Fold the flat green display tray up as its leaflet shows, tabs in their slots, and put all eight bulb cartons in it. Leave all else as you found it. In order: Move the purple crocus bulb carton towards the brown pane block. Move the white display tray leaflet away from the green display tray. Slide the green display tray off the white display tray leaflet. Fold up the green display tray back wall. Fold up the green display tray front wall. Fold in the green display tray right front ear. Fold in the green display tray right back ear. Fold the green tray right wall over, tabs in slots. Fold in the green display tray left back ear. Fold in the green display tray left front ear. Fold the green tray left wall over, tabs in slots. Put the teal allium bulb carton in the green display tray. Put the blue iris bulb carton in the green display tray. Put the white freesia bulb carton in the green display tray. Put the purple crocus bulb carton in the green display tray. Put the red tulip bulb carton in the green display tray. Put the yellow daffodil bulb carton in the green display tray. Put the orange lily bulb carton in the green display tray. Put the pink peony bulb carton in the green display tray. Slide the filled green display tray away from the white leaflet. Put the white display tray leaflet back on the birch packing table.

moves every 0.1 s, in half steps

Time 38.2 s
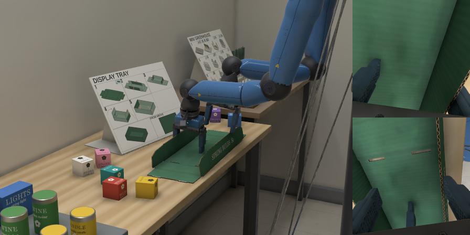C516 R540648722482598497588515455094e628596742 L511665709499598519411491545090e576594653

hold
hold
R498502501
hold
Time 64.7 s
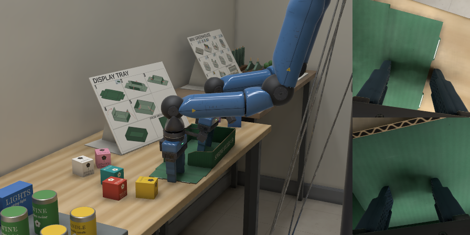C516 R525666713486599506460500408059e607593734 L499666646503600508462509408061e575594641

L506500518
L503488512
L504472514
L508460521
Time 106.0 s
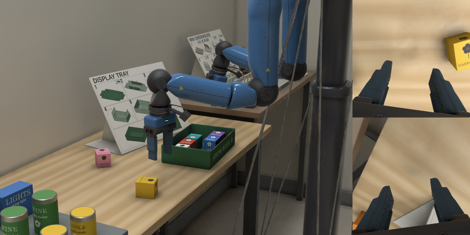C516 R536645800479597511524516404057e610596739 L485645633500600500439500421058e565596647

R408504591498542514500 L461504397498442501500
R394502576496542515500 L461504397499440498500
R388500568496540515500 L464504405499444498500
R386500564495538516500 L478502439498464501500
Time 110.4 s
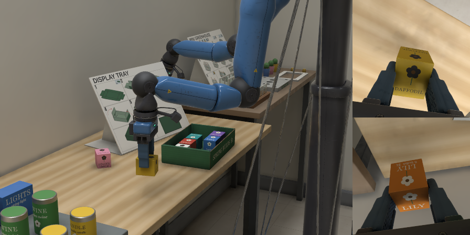C516 R478639835462590519457501410048e563580775 L477640614500600500480500402045e550596643

R574452455501470492500 L540450557502464499500
R602488437500460490500 L555484584502448499500
R616502429499456488500 L563500595500442500500
R621504425499452488500 L566504596500442500500
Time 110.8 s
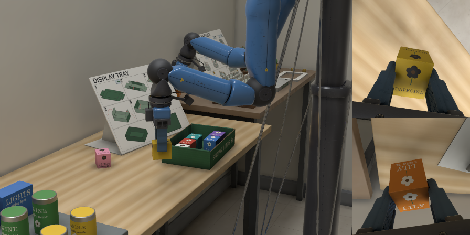C516 R500636821464593509485504401048e579590765 L489636632500600499518499402045e563596647

R622506422497452490500 L566506596502440499500
R618508420498452491500 L563508595503440500500
R613508417497452492500 L563510595503440500500
R600506406495450494500 L563508595503440500500
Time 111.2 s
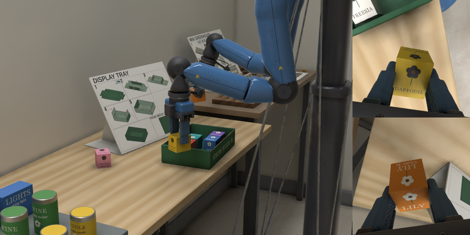C516 R526637803469595495521502402048e597596752 L503638653500600499560499420045e580594644

R576506387495446496500 L563508595503440500500
R543508373496446498500 L563508595502442499500
R509508367494450499500 L562508594502442499500
R485506365493452500500 L554508580502450499500
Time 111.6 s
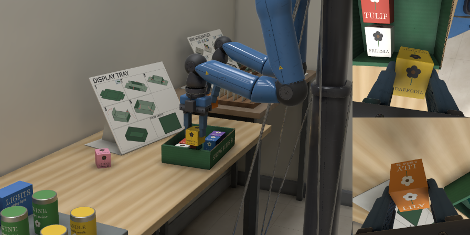C516 R533638776475595482557499418048e609596740 L517640673500600499588500452045e583592632

R473506363492454503500 L530504545503472500500
R468506362492456506500 L509500516503490500500
R468504362490456507500
R469504361489456508500
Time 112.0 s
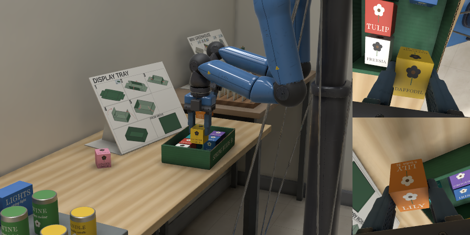C516 R526639746479593469581498441048e614596740 L519640677500600500591500460045e582592628

R469504361490458510500
R472504379490464510500
R483502430492478506500
hold
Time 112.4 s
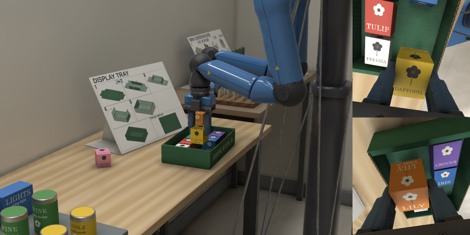C516 R522640726482590460591500459048e612596743 L519640677500600500591500459045e582592628

R499500498
hold
hold
R502532499 L500532500
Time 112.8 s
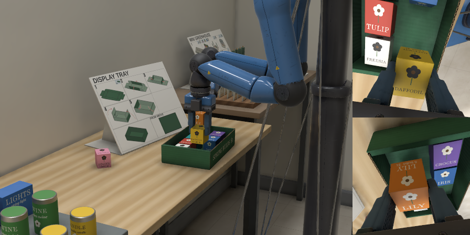C516 R522641726482590460591500459048e611596743 L519641677499600500591501459045e582592628

R502564499502500499500 L500566500
R502576499 L500578500
R501570502 L500570500500500500500
R501550502501500502500 L500550500
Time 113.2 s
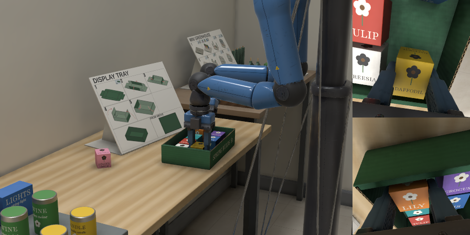C516 R522657726483590460591499459048e612596743 L519657677500600500591500459045e582592628

R501528502 L500528500
hold
R500502500
L500500500
hold
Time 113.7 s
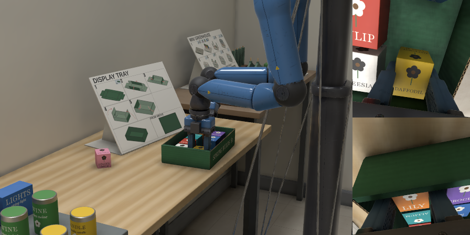C516 R522659726482590461591500459048e612596743 L519659677500600500591500459045e582592628

R500498500500500500510 L500500500500500500513
hold
L500498500
R500496500 L500496500
hold
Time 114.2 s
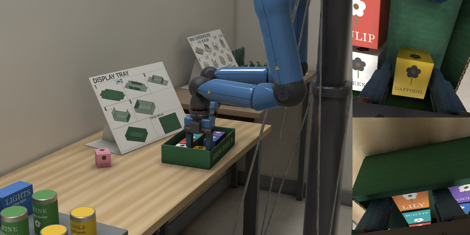C516 R522658726482590461591500459058e612596743 L519659677500600500591500459058e582592628

R500496500 L500496500
R500490500 L500490500
R500454500 L500456500
R500420500499502498500 L493424500500498500500
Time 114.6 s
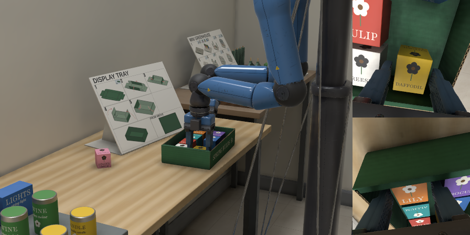C516 R522654726482590461591500459058e612596743 L519654677500600500591500459058e582592628

R497422502495512494500 L459432498499490498500
R490442507492524489500 L420456499499480498500
R484462509490532487500 L390480499500474500500
R483476510489534486500 L373498500500470500500
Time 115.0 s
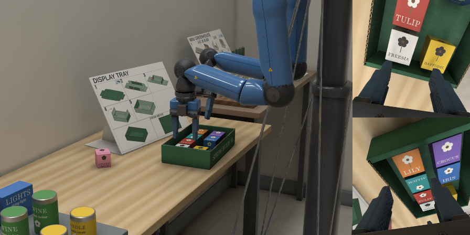C516 R520640727481589459583492445058e610596743 L503644677500600500596500472058e573595638

R481482511487540482500 L370506499499470498500
R481482511485548479500 L370506499500470500500
R481484511483550477500 L372504498498468501500
R481484514481550477500 L372504498498468501500
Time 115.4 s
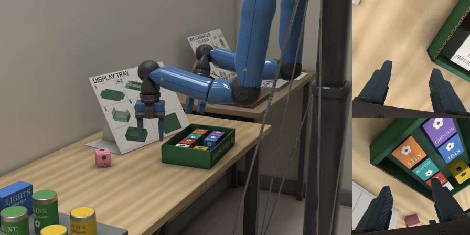C516 R516636730480588456557474422058e606596744 L475645676501600500600499495058e549596650

R479484515481550477500 L372504498500470503500
R478484514482552476500 L370504499500470503500
R478486514483550473500 L371506501498470501500
R479484515482546476500 L380506499498470501500
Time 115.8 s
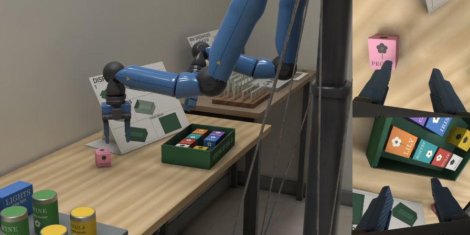C516 R511633733479585452518455413058e601596745 L446647676501600500598499518058e523589655

R487490510489530486500 L426502500501482502500
R498496501496510495500 L476498501
hold
R504498499 L504498499500500503500
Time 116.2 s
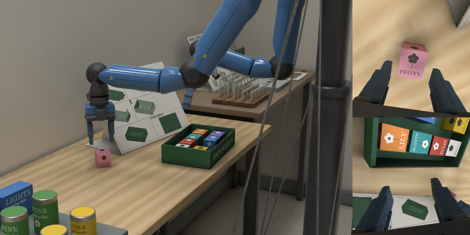C516 R510632734478584450503450414058e599596745 L437647675501600500597499526058e514584657

L503500500
hold
L500502503
L500502503
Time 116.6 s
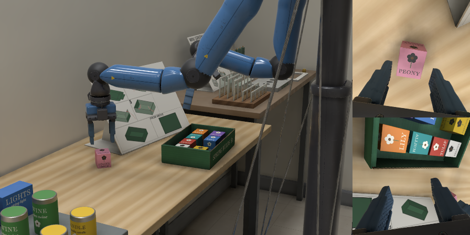C516 R510632735478584450503450414058e599596745 L437647676500600500596500526058e514584657

hold
hold
R492492506492522489500 L503540498500498500500
R482484513483544477500 L504578495
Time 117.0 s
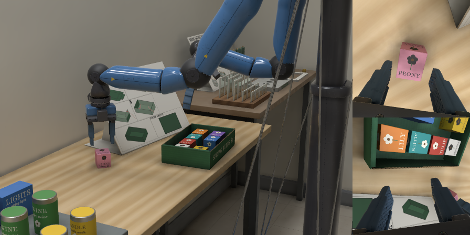C516 R509631735477583450496448415058e599596745 L437650676500600500596500527058e514584657

R476480518480550473500 L502566496
R475482516480544473500 L499532498
R486488511488528484500 L502512499
hold
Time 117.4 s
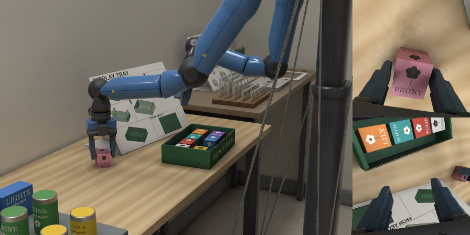C516 R504628738476581447461441429058e594596747 L437660675501600500596499527058e513583657

hold
R502498499
hold
hold
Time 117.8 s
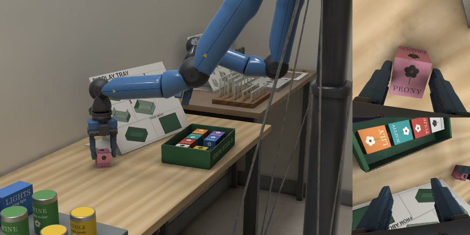C516 R505627738475581447461441429058e594596747 L438660675500600500596500527058e513584657

hold
hold
hold
L500498500501500502480
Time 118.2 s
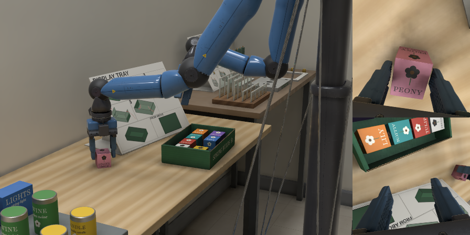C516 R505628738475581447461441429058e594596747 L438660675501600500596499527058e513584657

hold
R500500500
hold
hold
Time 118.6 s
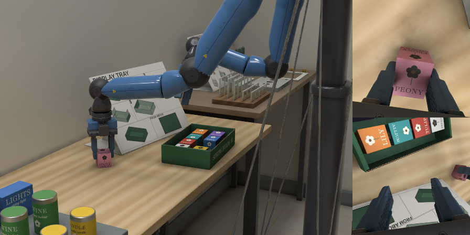C516 R505628738475581447461441429058e594596747 L437660675500600501596500527045e514584657

hold
R498498501498504497500 L502492499
R489488508489520486500 L502452499500500500492
R477478517482538476500 L502412499
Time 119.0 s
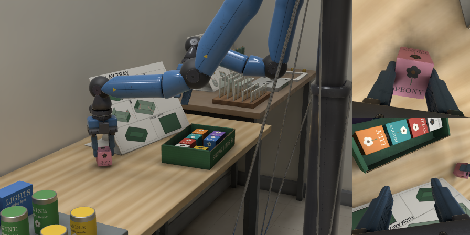C516 R503627739476580445454441434058e592596747 L438656675500600501596500527045e515585656

R469474523479546471500 L508396501499502498500
R466468525477546469500 L526402505499506498500
R463460530477544469500 L565436514499514498500
R455452533475544469500 L606476519499522498500
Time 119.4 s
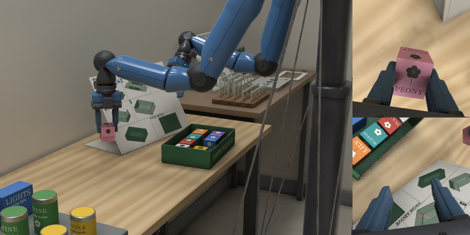C516 R496620744474577441423447465058e584594752 L444636676499600500598500522045e522588656

R445438540473544470500 L625500522500528500500
R437424549472544469500 L632506524500530500500
R430418554472542469500 L635508525499530498500
R428418554471540467500 L635510525500530497500
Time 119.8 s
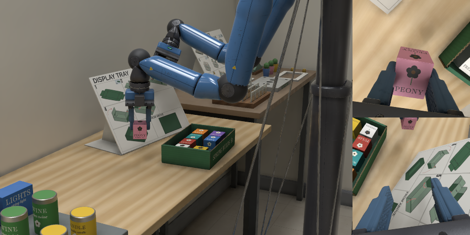C516 R482604755471570434407465503058e568587761 L472637682499600500600501500045e545595652

R432426553471538464500 L632510524500530497500
R437438549473536463500 L632510524499530498500
R446460545476534461500 L634510523500530500500
R457480542478534457500 L634508523502530499500
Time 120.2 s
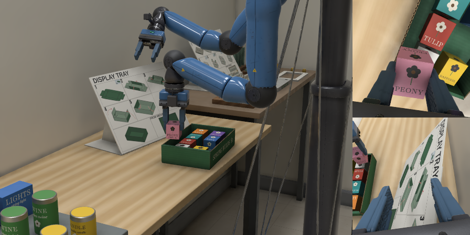C516 R468591766472564428406497534058e552575771 L501639687499600499597501478045e565596641

R466496538478532454500 L634508523502530499500
R469508535480530453500 L625508522500528497500
R472516533483528450500 L577506513500518497500
R475520531486526454500 L525502504
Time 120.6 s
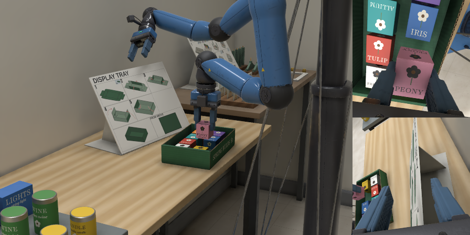C516 R461592774479561424422536551058e543563779 L525640691499600500592501460045e572594628

R484514519491516472500
hold
hold
hold
